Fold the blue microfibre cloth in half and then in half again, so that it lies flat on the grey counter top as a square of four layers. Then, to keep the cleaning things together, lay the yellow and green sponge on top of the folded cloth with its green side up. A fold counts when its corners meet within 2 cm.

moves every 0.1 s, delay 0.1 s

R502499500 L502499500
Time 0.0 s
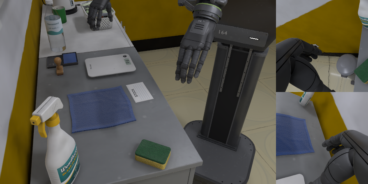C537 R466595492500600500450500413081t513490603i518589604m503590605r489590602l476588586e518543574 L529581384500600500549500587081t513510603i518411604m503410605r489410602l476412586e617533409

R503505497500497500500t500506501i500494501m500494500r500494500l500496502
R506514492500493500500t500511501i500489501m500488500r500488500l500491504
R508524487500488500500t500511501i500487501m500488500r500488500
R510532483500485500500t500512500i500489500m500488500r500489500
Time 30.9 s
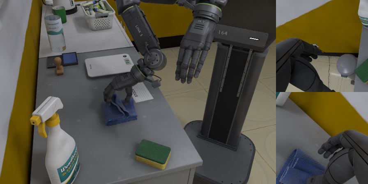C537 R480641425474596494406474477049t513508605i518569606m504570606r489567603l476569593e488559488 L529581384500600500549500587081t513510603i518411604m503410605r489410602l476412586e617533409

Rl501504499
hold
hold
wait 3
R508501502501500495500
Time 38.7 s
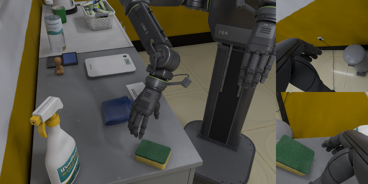C537 R507633386500600501445501417081t513492604i518587605m503588606r489588602l477584588e497560473 L563581378500600500549500587081t513510603i518411604m503410605r489410602l476412586e651530402

R512504473499485500500
R507502484
hold
hold
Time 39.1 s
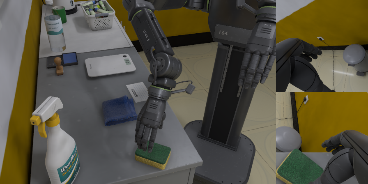C537 R510635377500600501458501409081t513492604i518587605m503588606r489588602l477584588e501563466 L564581378500600500549500587081t513510603i518411604m503410605r489410602l476412586e651530402

R501500500499499500500
hold
hold
hold
hold
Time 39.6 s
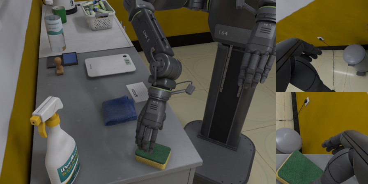C537 R511635376500600500460500409081t513492604i518587605m503588606r489588602l477584588e501563466 L563581378500600500549500587081t513510603i518411604m503410605r489410602l476412586e651530402

R500499502 L501499501
L501498502
hold
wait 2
R500510502
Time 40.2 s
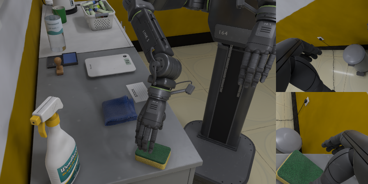C537 R510635377500600500460500409081t513492604i518587605m503588606r489588602l477584588e501563466 L564581379500600500549500587081t513510603i518411604m503410605r489410602l476412586e651530402

R500521502
R500531503
R500534502
R500534503e503520494
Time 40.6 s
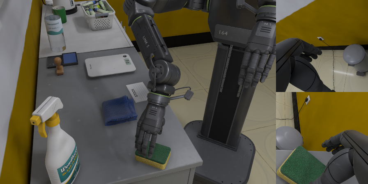C537 R510642377500600500459500409081t513492604i518587605m503588606r489588602l477584588e501566466 L564581379500600500549500587081t513510603i518411604m503410605r489410602l476412586e652530402

R500530503e504516494
R500521502
hold
hold
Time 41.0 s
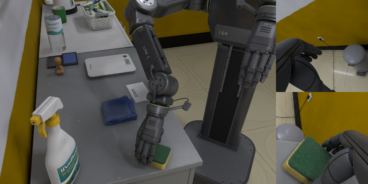C537 R510651377500600500460500409081t513492604i518587605m503588606r489588602l477584588e502571464 L564581379500600500549500587081t513510603i518411604m503410605r489410602l476412586e652530402

Rt500505501i500497501m500498500r500497500l500497502 L501500501
Rt500511501i500492501m500492500r500491500l500492504
Rt500514500i500489500m500489499r500488500l500489504
Rt500511500i500490500m500489500r500488500
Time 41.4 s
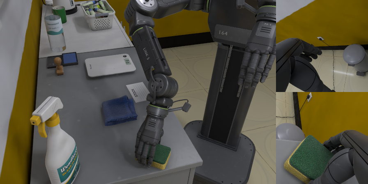C537 R510651377500600500460500409071t513499605i518581606m504583606r489583602l477579590e502572464 L564581379500600500549500587081t513510603i518411604m503410605r489410602l476412586e652530402

Rt500502499i500491499m500490500r500495500l500497501
Rt500504500i500496500m500495500r500495500l500498500
Ri500496500m500495500r500496500l500499500
Rt500507500i500499500m500499500r500494500l500497500
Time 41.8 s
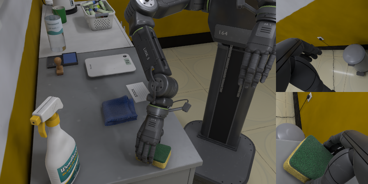C537 R510651377500600500460500409058t513503604i518574605m504574605r489574602l477573592e502572464 L564581379500600500549500587081t513510603i518411604m503410605r489410602l476412586e652530402

Rt500508500i500498500
Rl500498500
Rt499508500i500497500m500499500
Rr500497500l500499500
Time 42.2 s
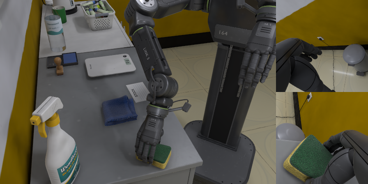C537 R510651377500600500460500409055t514506604i518573605m504573605r489571602l477571592e502572464 L564581379500600500549500587081t513510603i518411604m503410605r489410602l476412586e652530402

Rm500498500l500499500
Rr500497500l500498500
Ri500497500
R500497501t500506500r500497500
R500488501
R500476502m500498500
R500462503500499500500t499507500
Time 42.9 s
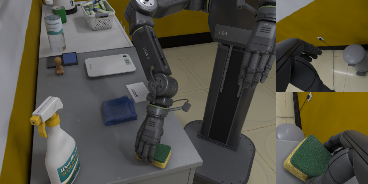C537 R510650377500600500460500409052t513507604i518572605m503572605r489569602l477569592e502571464 L564581379500600500549500587081t513510603i518411604m503410605r489410602l476412586e652530402

R497455507500498500500
R491456519500494499500r501497500e484474526
R483464532500489499500i500497500l500499500e477477538
R476476545500484500500e471484550
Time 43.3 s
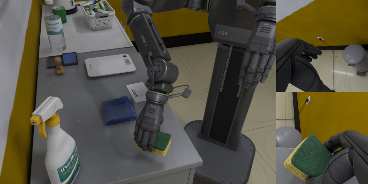C537 R509638379500600500462500408051t513508605i518572605m503572606r489569602l477569592e499564469 L564581379500600500549500587081t513510603i518411604m503410605r489410602l476412586e652530402

R472486553500481500500e468497558
R470493558500479500500e468508565
R469496560500479500500t499505500e473510565
R468497560500478500500i500498500
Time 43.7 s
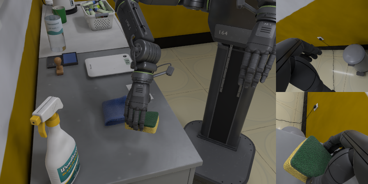C537 R500632394500600500480500402051t513508605i518571605m503571606r490568602l477568592e489561486 L564581379500600500549500587081t513510603i518411604m503410605r489410602l476412586e652530402

R468498560500478500500
R469498560500478499500
R469499559500479499500t500506500
R472505553500481500500
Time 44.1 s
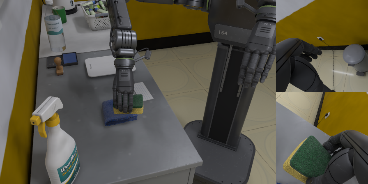C537 R490631413500600500504500400051t513507605i518571605m503571606r490568602l477568592e482565508 L564581379500600500549500587081t513510603i518411604m503410605r489410602l476412586e652530402

R477511545500484500500t499507500
R485519530500489500500
R492523516
R497518507
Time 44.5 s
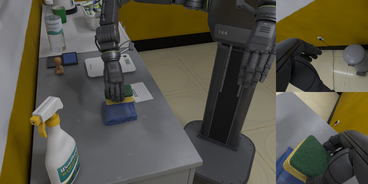C537 R482634428500600499522499402051t513508605i518571605m503571606r490568602l477568592e481571522 L563581379500600500549500587081t513510603i518411604m503410605r489410602l476412586e652530402

Rt499505500
R501503501
hold
hold
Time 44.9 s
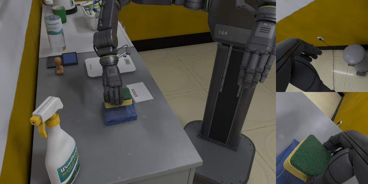C537 R481639429500600499524499403051t513508605i518571605m503571606r490568602l477568592e481573522 L563581379500600500549500587081t513510603i518411604m503410605r489410602l476412586e652530402

Rt500506499
hold
hold
Rt499506500m500498500r500497500l500499500
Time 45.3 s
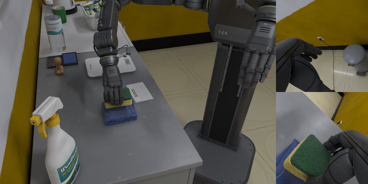C537 R481639429500600500524500403050t514508604i518571605m503571606r490568602l477568592e481573522 L563581379500600500549500587081t513510603i518411604m503410605r489410602l476412586e651530402

R502499500t499505500
Rt499504500
Rt499503500m500499500
Ri500499500
hold
Rt499505500i500498500
Rt499507500i500497500
R502502500t499508500
R502509500
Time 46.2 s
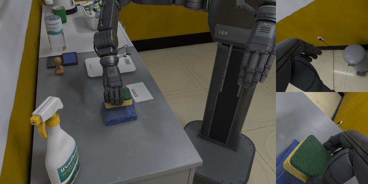C537 R481639429500600500524500403052t513507604i518571605m503571606r489568603l477568592e481573522 L563581379500600500549500587081t513510603i518411604m503410605r489410602l476412586e652530402

R501516500
R501520500t499506500e500502491
R501517500t499504500i500499500m500500499r500499500l500501500e499503491
Rt499495501i500506501m500507500r500508501l500508499
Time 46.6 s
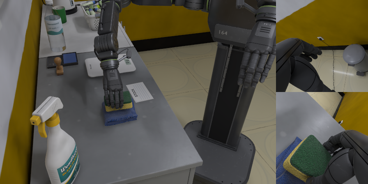C537 R481643429500600500524500403050t513508605i518571605m503571606r489568603l477568592e481574521 L563581379500600500549500587081t513510603i518411604m503410605r489410602l476412586e652530402

R502504501t499487500i500514500m500514500r500516500l500516496
Rt499485499i500515499m500515500r500515499l500517495
Rt500488498r500513498
Rt500495499r500507499
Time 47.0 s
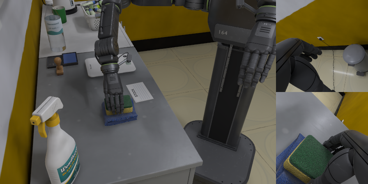C537 R481646429500600500524500403074t512496605i518584606m503583606r489581603l476582589e481574520 L563581379500600500549500587081t513510603i518411604m503410605r489410602l476412586e651530402

hold
hold
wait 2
R501488500
R501476501
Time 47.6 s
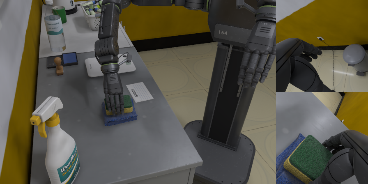C537 R481646429500600500524500403081t513491604i518588605m503587605r489588602l476587586e481574520 L563581379500600500549500587081t513510603i518411604m503410605r489410602l476412586e651530402

R503463502
R506455505
R512450512
R519449520
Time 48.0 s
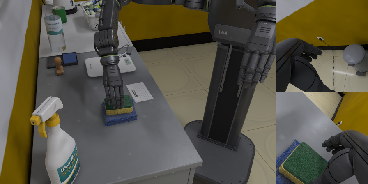C537 R481637430500600499524499403081t513491604i518588605m503587605r489588602l476587586e482572523 L563581379500600500549500587081t513510603i518411604m503410605r489410602l476412586e651530402

R524451527
R527454530
R525462527
R520471521
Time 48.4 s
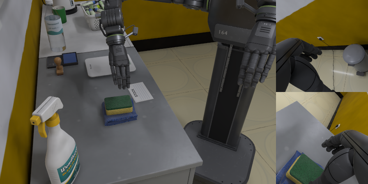C537 R488621437500600499524499403081t513491604i518588605m503588605r489588602l476587586e483570533 L563581379500600500549500587081t513510603i518411604m503410605r489410602l476412586e651530402

R513482513
hold
R504497503
hold
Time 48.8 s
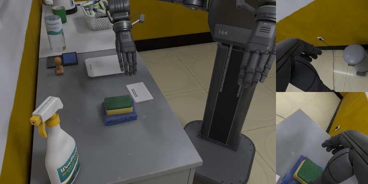C537 R492614442500600499524499403081t513491604i518588605m503588605r489588602l476587586e485571539 L563581379500600500549500587081t513510603i518411604m503410605r489410602l476412586e651530402

R502499501
hold
hold
hold
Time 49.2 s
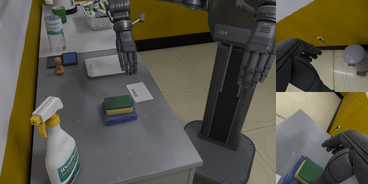C537 R492614442500600500524500403081t513491604i518588605m503588605r489588602l476587586e485571539 L563581379500600500549500587081t513510603i518411604m503410605r489410602l476412586e651530402

hold
hold
hold
hold
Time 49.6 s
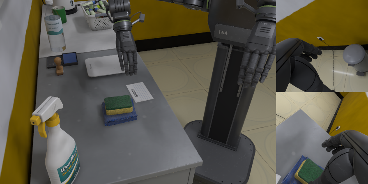C537 R492613442500600500524500403081t513491604i518588605m503588605r489588602l476587586e485571539 L563581379500600500549500587081t513510603i518411604m503410605r489410602l476412586e651530402

done
